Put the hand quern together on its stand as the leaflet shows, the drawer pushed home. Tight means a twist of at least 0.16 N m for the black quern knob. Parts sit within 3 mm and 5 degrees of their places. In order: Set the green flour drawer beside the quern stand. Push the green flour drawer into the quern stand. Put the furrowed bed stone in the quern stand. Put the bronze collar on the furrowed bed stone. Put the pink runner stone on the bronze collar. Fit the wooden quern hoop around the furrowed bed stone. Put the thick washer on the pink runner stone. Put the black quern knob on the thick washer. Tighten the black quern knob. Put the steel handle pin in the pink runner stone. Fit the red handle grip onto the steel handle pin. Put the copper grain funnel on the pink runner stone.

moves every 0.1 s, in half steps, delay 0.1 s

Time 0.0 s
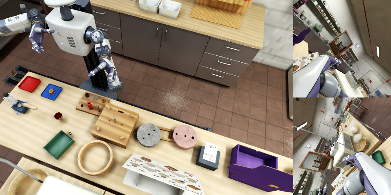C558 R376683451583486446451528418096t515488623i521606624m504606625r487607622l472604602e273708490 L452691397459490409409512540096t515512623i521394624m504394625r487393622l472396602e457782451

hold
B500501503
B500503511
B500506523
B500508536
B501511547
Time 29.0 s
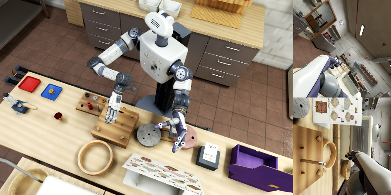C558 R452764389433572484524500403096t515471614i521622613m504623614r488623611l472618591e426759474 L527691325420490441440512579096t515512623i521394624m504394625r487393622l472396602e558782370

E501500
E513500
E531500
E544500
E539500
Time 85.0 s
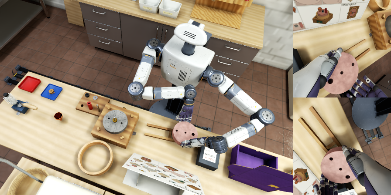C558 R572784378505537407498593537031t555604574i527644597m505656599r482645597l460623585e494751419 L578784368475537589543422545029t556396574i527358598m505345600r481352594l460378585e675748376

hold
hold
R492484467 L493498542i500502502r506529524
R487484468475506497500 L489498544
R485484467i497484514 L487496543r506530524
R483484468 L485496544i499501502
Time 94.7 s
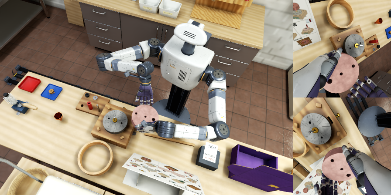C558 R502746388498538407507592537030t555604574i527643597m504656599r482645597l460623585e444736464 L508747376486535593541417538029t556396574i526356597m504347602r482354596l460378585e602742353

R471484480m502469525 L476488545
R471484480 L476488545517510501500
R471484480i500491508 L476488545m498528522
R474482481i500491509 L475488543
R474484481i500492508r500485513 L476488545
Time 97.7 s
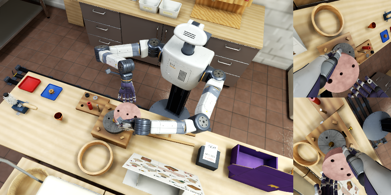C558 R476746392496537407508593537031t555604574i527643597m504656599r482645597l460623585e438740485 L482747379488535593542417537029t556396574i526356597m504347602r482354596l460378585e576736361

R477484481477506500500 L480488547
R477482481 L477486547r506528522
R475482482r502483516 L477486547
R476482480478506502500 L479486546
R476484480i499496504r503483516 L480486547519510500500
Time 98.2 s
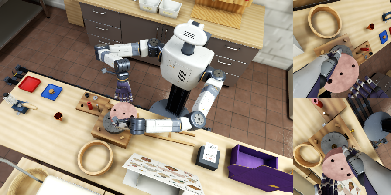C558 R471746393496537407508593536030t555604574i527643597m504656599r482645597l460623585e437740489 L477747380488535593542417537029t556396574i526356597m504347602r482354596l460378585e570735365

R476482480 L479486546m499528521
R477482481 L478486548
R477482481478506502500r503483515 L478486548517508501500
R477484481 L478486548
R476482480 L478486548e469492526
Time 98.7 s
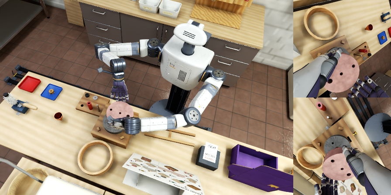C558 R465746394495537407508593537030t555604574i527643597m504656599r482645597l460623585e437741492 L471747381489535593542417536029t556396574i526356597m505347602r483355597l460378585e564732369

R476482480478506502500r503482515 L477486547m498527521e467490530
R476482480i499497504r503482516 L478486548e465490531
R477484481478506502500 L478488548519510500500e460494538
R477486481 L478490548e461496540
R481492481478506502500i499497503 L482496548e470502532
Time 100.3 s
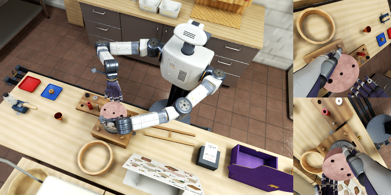C558 R456749395494537407509593537030t555604574i526643597m504656599r482645597l460623585e437743498 L462750382489536593542417537029t556396574i526356597m504347602r482355597l460378585e554727378

R495486480476506496500r503480517 L499490552513508494500m498525520
R495486480476506496500i499498503 L496492551513508494500m498525520
R495488480476506496500 L496492551513508494500
R495486480478506495500 L496494551513508494500
R495486480478506495500i499498502 L499494552513508494500
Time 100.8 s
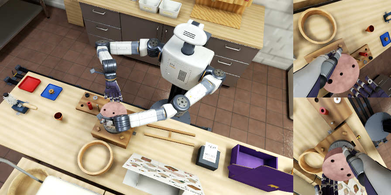C558 R455750395496536407515592536030t555604574i527643597m504656599r482645597l460623585e437744500 L461751383491540591539417540029t556396574i526356597m504347603r482355597l460378585e551726382

R496486479477506497500i499499501r504480517 Lm498525519r505526521
R496486479 L500492547516506495500
R499488475i499498502 L502496546517506497500
R500492477 L502500546m498525520
R500496477 L503504543r505527522
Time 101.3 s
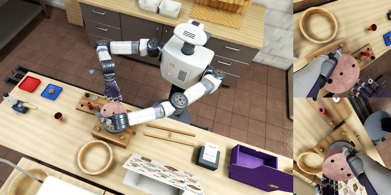C558 R455752396497536407516592535030t555604574i527643597m505656599r483645597l460623585e437744502 L461753384492542591537417541029t556396574i526356597m504346601r482354596l460378585e550726383

R500500477r503480518 L501508544
R500500477 L501510544r505528522
R500500477r503479518 L502506546
Rr503480517 L503498543
hold
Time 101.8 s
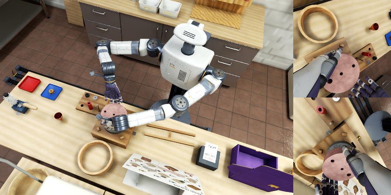C558 R455756396497536407516592535030t555604574i527643597m505656599r483645597l460623585e437746503 L461757384492541591537417541029t556396574i526356597m504347602r482354596l460378585e551729382

hold
Rr503479517 L502488546m498525521
Rm499469525 Le494500506
hold
Rr502479518
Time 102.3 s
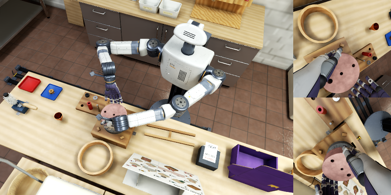C558 R455756396497536407516592535030t555604574i527643597m505655600r483645597l460623585e437746503 L461757384492541591537417541029t556396574i526356597m504346602r482354596l460378585e551728382

hold
R500482477 L502490546
R500488477i500499501 L502496546
R500494477 L504502545m498526521
R500498477 L504508545
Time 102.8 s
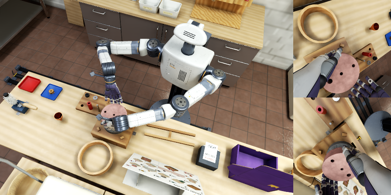C558 R455758396497536407516592535030t555604574i526643597m504655599r482645597l460623585e437746503 L461758384492541591537417541029t556396574i526356597m504346602r482354596l460378585e552728381

R500502477 L503510543
R500504477 L502512546
R500504477 L502514546
R500504477479508501500 L504514545518508499500
R500502477479510501500r503480517 L503512543
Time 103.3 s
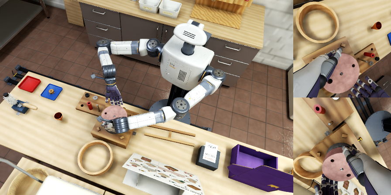C558 R455763396497536407517592535030t555604574i526643597m504655600r482645598l460623585e437748505 L461764384493541591537417541029t556396574i526356597m504346602r482354596l460378585e552732380

R500500477 L501508544518508499500
R500498477478510502500 L502506546518508499500
R500492477i500499501 L504502545m498526520
R500488477 L504500545518508499500
hold
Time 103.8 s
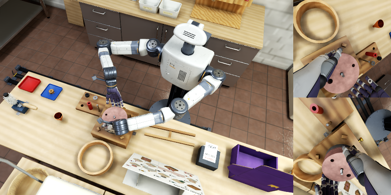C558 R455767396495536407517592535030t555604574i527643597m504655600r482645598l460623585e438749506 L461768384495541591538417540029t556396574i526356597m505347602r483354596l460378585e551733381

R497484476 Lr504528522
Ri500499502 Lm497525520
hold
R497486480480506503500i500499501 L503492543518506499500
R500490496487504501500i500501500r503481516 L502494541516506500500r503528522
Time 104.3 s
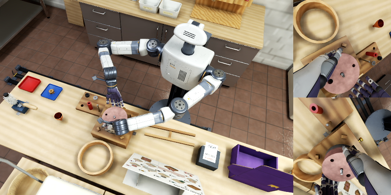C558 R455767396496536407518592535030t555604574i527643598m504655601r482644599l460623585e438749506 L461768384495542591538417541029t556396574i526356597m505347602r483354597l460378585e551733381

R502486511491502501500i500501500m500470523 L503494536513504499500
R505464520494502501500 L502494529511504498500m497524519
R507436524491506501500m499474517 L501494525507504500500m497522517
R510412520487512494500i500501498r501495504 L501496521504502500500r504525517
R508414514486524485500m499483510r498510492e498474501 L501496513503502501500m498520514r504521515
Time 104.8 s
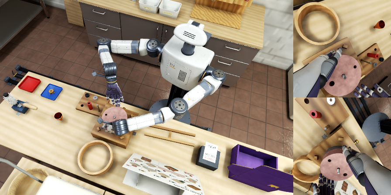C558 R456758401495537407520592535016t555604574i527643598m504627622r485627613l460623585e438746508 L461769382494545589539419544025t556396574i526356597m504354610r482362605l460378585e551733381

R509450506485542472500i500502498m500512493r497516486e499486510 L501494509500502500500m498519513r504518512
R505488501484558458500m501523485r498514488 L500490507497502502500m498515510r504516510
R503512498483564452500m501522484r499508492 L499482510494500501500m498510507r503509506
R502516492483564449500i500501498m500512489 L501474509494500501500m499506504r503505503
R502516487485564448500m500509491 L501464509492502502500m501502502r502501501
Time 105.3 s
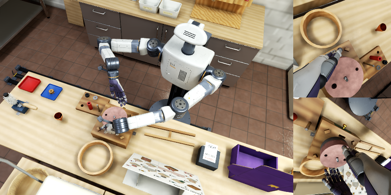C558 R456754400463533413560580504027t555604574i527644596m505648607r482644598l460623585e438746510 L460767381493552585540423550021t556396574i526356597m502363617r485371611l460378585e552731380

R498514485487562447500i500499500 L501460506492502502500m501500500r501499500
R495514480489560443500i500499501m500503497 L500458504490500503500m502497498r500497498
R490514476490558441500 L500460500489496505500m502491493r497488490
R489512474490554441500 L498468489490492506500m501488490r497487488
R488510477491548447500 L498482478494486509500m501490491r497489490e526482477
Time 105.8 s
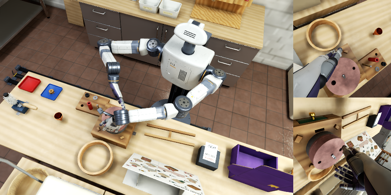C558 R453758396443550435582542460029t555604574i527643597m504653602r482645598l460623585e438750506 L460758381490560580541430558025t556396574i526356597m504356611r484361604l460378585e555725378

R490508480493538458500 L498496471496482509500m500492491r499494494
R493508485495528468500 L500508465499478510500m500495494
R493504488495520477500 L499516463502476511500
R493504488495520477500 L496520463505474511500m500498499
R492504486496524470500 L496520463503476512500
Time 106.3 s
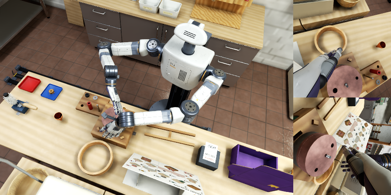C558 R451760392444564447577516438029t555604574i527643597m504653602r482645598l460623585e438753504 L459759372470558576536433566029t556396574i526356597m504347602r483355598l460378585e564726370

R489508481495530461500e501506490 L496520463503476512500
R483510475495538449500 L496520463502476511500m500500499
R478512471494546440500 L497520464502476511500m500499498
R476512468496548435500 L497520464502476511500
R475514466496548432500 L496520463503476512500m500499498
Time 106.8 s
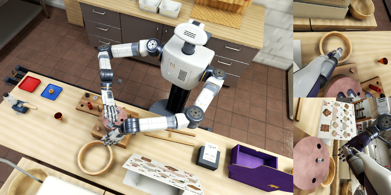C558 R447764386466586462545480413029t555604574i527643597m504653602r482645598l460623585e439756500 L457765361447552567527435571028t556396574i526356597m504348604r483355598l460378585e570730365

R472514466496548432500 L494520464503476512500m500498497
R473516467498548431500 L495520465502476511500
R473514467498546431500 L495520465503476510500m500497497
R470514467500544430500 L497520464502476511500
R469516465501544432500 L495520465502476511500m500497496e515504493
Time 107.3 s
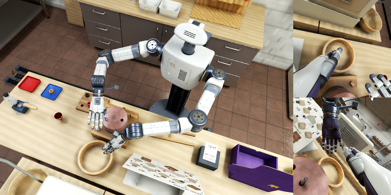C558 R442768378504594467495467406029t555604574i527643597m504653602r482645598l460623585e440762493 L455769353431545556519436575029t556396574i526356597m504347603r483355598l460378585e575734362

R468518463502544431500 L495520465502476511500m500498497e509500495
R468518463502544431500 L495518465503476512500m500500499
R467520461504544430500 L495520465503476512500m500501501
R466522460507542430500 L495520465502476511500m500501501
R465522458507542430500e511506456 L495520465503476510500
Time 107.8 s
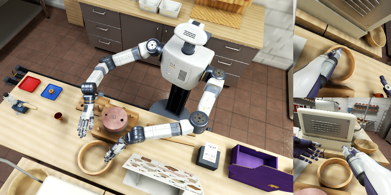C558 R435772368546579460445490417029t555604574i527643597m504653602r482645598l460623585e443767483 L453774343416537541509436576029t556396574i526356597m504347602r483355598l460378585e577735361

R466522455509542429500e511502453 L495518468503478510500
R466522455510542431500 L495518473501480509500
R466522455511542430500 L495516477501482509500
R466522455512540432500 L496512479501484506500
R469520456512536434500 L497510483501486506500
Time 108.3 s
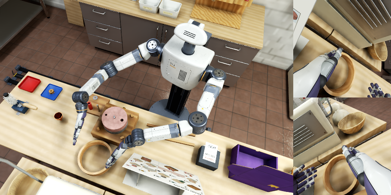C558 R427777356569546444428539443029t555604574i527643597m504653602r482645598l460623585e447767470 L452778336408529526501435576029t556396574i526356597m504347602r483355598l460378585e576737361

R473518460510532443500 L498508485500490504500
R481514472507524458500 L498506489502494503500
R489510481505516474500 L499502494501494502500
R495502491503508489500 L499502498
L500500500
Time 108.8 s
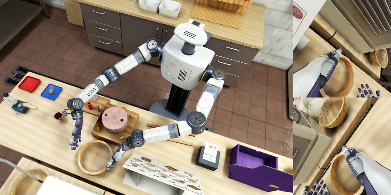C558 R423779349570526433437566459029t555604574i527643597m504653602r482645598l460623585e450765460 L451779333406527521498434575029t556396574i526356597m504347602r483355598l460378585e575737362

R498500501500500500500
hold
hold
R502516499 L500516500
R503536501 L498536501e493512504
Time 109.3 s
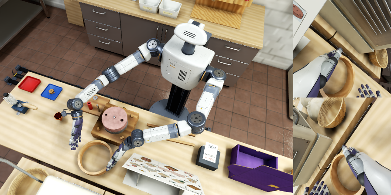C558 R423780349570526433437566459029t555604574i527643597m504653602r482645598l460623585e451765460 L451780333406527521498434576029t556396574i526356597m504347602r483355598l460378585e575738362

R502556499501502502500 L498556501
R502562499 L497564502
R505562497 L496562505
R509548495 L491548505
R516528492 L486528508
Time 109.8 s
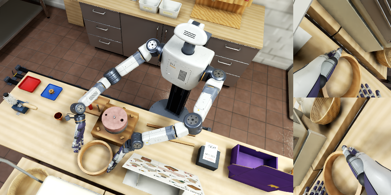C558 R424794348569527433436565460029t555604574i527643597m504653602r482645598l460623585e453771460 L450794334406527521498434575029t556396574i526356597m504347602r483355598l460378585e572745364

R522508489 L479510512
R527500486 L474498516
R527500486 L474498516
R523492488 L478492514i500502502
R515486491r500497504l500501499 L486484511i500502502r500503504l501501501e491488505
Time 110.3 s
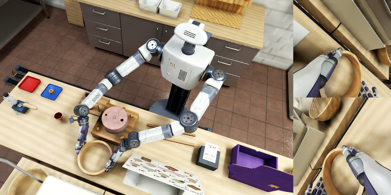C558 R428795346567529432434565462031t555604574i527644596m504656598r482649591l460624584e454773461 L446795335406529519496435576031t556396574i527356596m504343598r482351592l460377584e567747367

R512476493m500496504r500496505 L490476511i500502501r500504505l501501501
R511470495m500496505r500495506l500500499 L493470511i500501501m501504505r500505506l501500501
R510466497i499499502r501494507l500499501 L496466512r500506507
R510466497m501496505r501493508 L495466510m501505506r500506508
R509468495m501495506r502493509l500499500 L495468510i499502502m501505507r500507508
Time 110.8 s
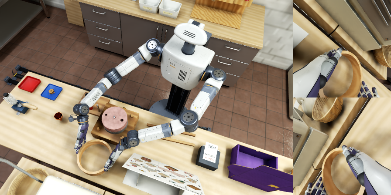C558 R428788346567529432434565462031t555604574i527644597m504656599r481649592l460623585e453770461 L446789335406529519495435576031t556396574i527356596m504344598r482351593l460377584e568742366

R509472495i499497503m501494507r502493509l501499501e495486499 L494472509m501506507r500508509
R510480497i499497503m501494507r502493509l501500499 L493482511m501506507
Rm501494507r502492510l501500498 L493490511m501507507r501509510
Ri499500499r502491511l500501498 L491494512r501509510
Ri499501498r502490511l500501497 Li500501501m501507507
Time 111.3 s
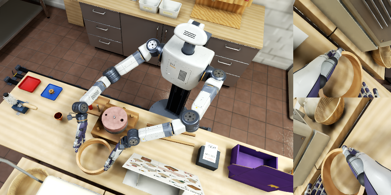C558 R427786347567529432434565462029t555604574i527642599m505654602r481647595l461621587e451768462 L447786335406529518495435576029t556396574i527357597m504346600r482353595l460377585e569741366

R512496493497496495500r503490511l500502496 Li500499500r501510510
R514494492i500501499r503490511l500503495 L491492512m500506507r501510511
R515480493497496495500l499503495 L491480512503506505500m500507508r501510511
R516462492499498494500r502490511l499502497 L491462512r502510511
R515436493499498494500i501500500m499496505r502489511 L491436512506508506500r502511511
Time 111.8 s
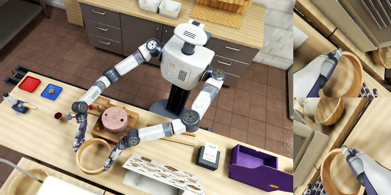C558 R427783346566530431433565464029t555604574i526643597m505653602r482647595l460622586e451767462 L447783334406530519495435576029t556396574i527356597m504347602r482354596l461377585e569739365

R517418494499498494500 L491416512508508505500e504464500
R519404500500498493500m499496504 L492404517508510505500
R522396505500500493500m499493506 L496396524507510503500m500505506
R528396516500500493500m499494506r502489511 L500398535507510503500
R534400526499500491500m499496504r502488511 L505400544508510505500
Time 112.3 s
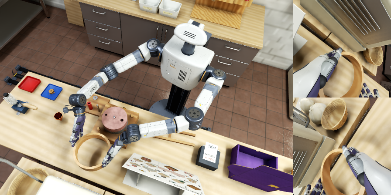C558 R428761349564531430433567469029t555604574i527643597m505652603r482646596l460622587e447758462 L448761336408531523496433574029t556396574i527356597m505347602r482355597l461377585e571728365

R541410541499500491500r503488511 L513412555508512505500m500504505r501511510e530454491
R546422552498500492500r503488512 L518422568506514506500r501511511e536450490
R551438565499500494500m499497503r503488512 L524438582506512506500m500506506e542458488
R557454575499500494500e477506570 L530454592506512506500e546466486
R560472580496500493500e479510581 L533470597506512506500m499505505e544472487
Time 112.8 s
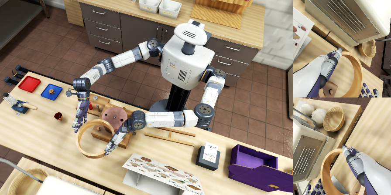C558 R436744364560532427432569474029t555604574i527643597m505653602r482646595l460622587e442755475 L455745351409531528499431572029t556396574i527356597m505347602r482354596l461377585e581716362

R561486585496500493500 L535484600506512506500m499505504e543474490
R561494585496500493500m498497504r503487513 L535494600503512505500m499506505r502512512e537480492
R560496583496500493500l500501499 L535494600503512505500e534482494
R561498585496500493500m498497503l500500499 L537494599504512507500e530482496
R559500581l500501498 L536498598504512507500m499504505e524486497
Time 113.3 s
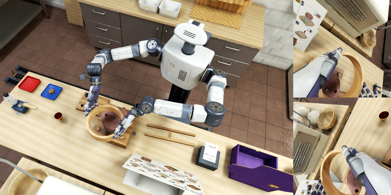C558 R448742386556532424431569478029t555604574i527643597m504653602r482646595l460622586e439756498 L466743372411531533502431572029t556396574i527356597m505347602r482354596l461377585e590708361

R555512572494498494500r503486514 L531510589504512507500r502513512e518496496
R548526560l500501499 L525526576r502513513
R534532533496496493500r503486515 L511532549506508506500m499506507e503528489
R521530511r503485515 L500530528e497548483
R513520494r503484516 L494518513r502514513e496544486
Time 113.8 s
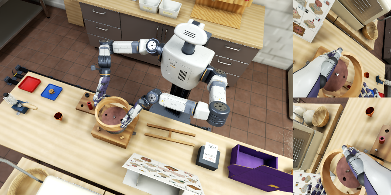C558 R455748400555532423431569480029t555604574i527643597m504654601r482647595l460623585e440755515 L473749386412531536505431572029t556396574i527356597m505346602r482354596l461377585e593710359

hold
Lr503514513
Rm499496504 L493494516
R513498494494496494500m499496505r503483516
Lr502514513
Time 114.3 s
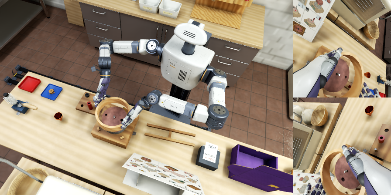C558 R455749400555532423430569480029t555604574i527643597m504653602r482647595l460623585e440756515 L473750386412531536505431572029t556396574i527356597m505347602r482355597l461377585e593712359

Rr503483517
Rr503482517
hold
R514500492m499497503r503484515 L492498514m499505505
R511514491496494493500 L489510513506506506500
R510530489497494490500r503484515 L487528513508506505500
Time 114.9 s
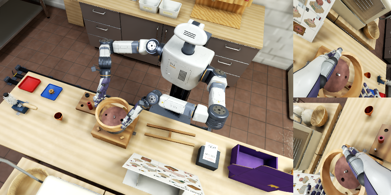C558 R455750400554533423430569480029t555604574i527643597m504653603r482646596l460623585e440756516 L473750385412532536505431572029t556396574i527356597m505347602r482355597l461377585e593713359

R508548490r503483515 L487546513r503514514e487562487
R511560491 L488560512e491586482
R514568492r503482516 L491568512e492598484
R514568492m500498502r503481516 L493566511507504508500r502514514e495590489
R514556492 L492552514m498506506r502515514e494576494
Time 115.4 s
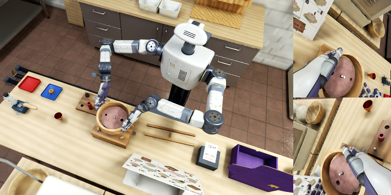C558 R455764400555533423431570480029t555604574i527643597m504653603r482646596l460623585e442759521 L472765385413532536504430572029t556396574i527356597m505346602r482354597l461377585e591729356

R515542493r503481516 L490538515e496554498
R515530493r503481517 L492526517e497540499
R515526493m499499501r503480517 L492522517e499536498
R514518492 L490516515e498538501
R514516492r503481517 L492516514m499506506e498538501
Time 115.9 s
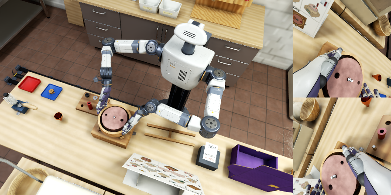C558 R455774400555533423431570480029t555604574i527643597m505653603r482645597l460623585e443760523 L473774385412532536503430571029t556396574i527356597m504347602r482355597l461377585e591738355

R514508492r503480517 Le498528501
Rm499499501 L490500515r503515513
L490498515m498506506
Rr502480517
Lm497506506r501515513
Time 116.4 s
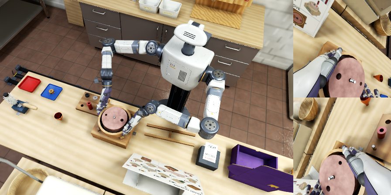C558 R455775400555533423431570481029t555604574i527643597m504653603r483645597l460623585e443761523 L473776385412532536503430572029t556396574i527356597m505348603r484356598l461377585e591740355

R510500494r502480518 L494498513
R507500496m500500501 L496498509e506524499
R505498497r501481517 L498496508m497505506r500515513e512534497
R507498496m500501499 L500496507r500515513e509534499
R507498496r500482515 Lm498503504e509530499
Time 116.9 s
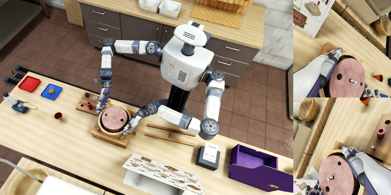C558 R454775401556533424431570480029t555604574i527643597m504653603r483643600l460623585e443761524 L474776385412532536504430571028t556396574i527356597m503349605r482358600l461377585e592744355

R507500496 L498498508m499502503e509530499
R505498497 L498498508m500503503r502513511e505532501
R505498497r500485512 L497498507m500499499r502512511e505528501
Rr500487511 L497498507m500501500e504528502
R507498496r501488510 Lm501500500r501510509e505526501
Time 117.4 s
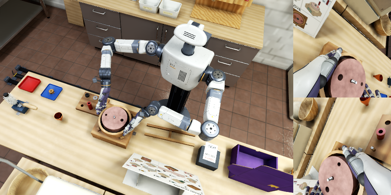C558 R453775401556532424432570479029t555604574i527643597m504653602r482640603l460623585e443760525 L474776384412531537505429571028t556396574i527356597m503349605r483358601l461377585e593749355

R505498497497498495500r501489509 L499498505m501500500r501509508e502528503
R503500498r501490508 Lm501499499r500508508e504526502
R500498500 L501498502m501498497r500507507e507528503
R498498504r501492506 L504498500r500506506e511528503
R492498507 L511498495r500507507e513522502
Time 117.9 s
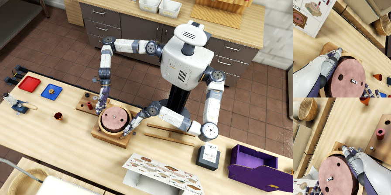C558 R453775402557531424433571479029t555604574i527643597m504653602r482637605l460623585e444760526 L475776384412530538506429570029t556396574i527356597m504347603r483359602l461377585e595754355

R489498509r502494504 L514498492e521522499
R491498508 L510498494e516518500
Rr501499502 Lr500502502
Rr499507495 Lr500500499
Rr499509492 L500500500r500498498
